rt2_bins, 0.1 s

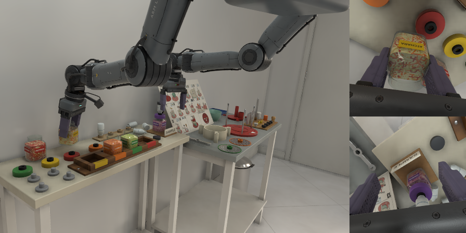R 574 -75 963, 0 0 -100, 0 100 0, 94. L 537 386 906, 14 15 -98, -73 68 0, 56. Base. Camera -434 572 1220, 81 -53 -24, -53 -84 7

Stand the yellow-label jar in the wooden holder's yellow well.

0 128 128 128 128 128 128 0 112 122 128 128 128 115 131 128 128 128
